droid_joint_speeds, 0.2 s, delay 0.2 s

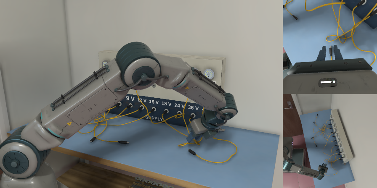R joints 50 49 28 81 22 63 -111, 614 -190 69, 22 61 -76, 94 -34 -1, 26. Torso joints 429. Base. Camera -253 -696 545, 72 63 -29, 66 -75 -2

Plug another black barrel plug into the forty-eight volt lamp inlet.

[0.00, 0.00, 0.00, 0.00, 0.00, 0.00, 0.00, 0.76, 0.000, 0.000, 0.000, 0.00]
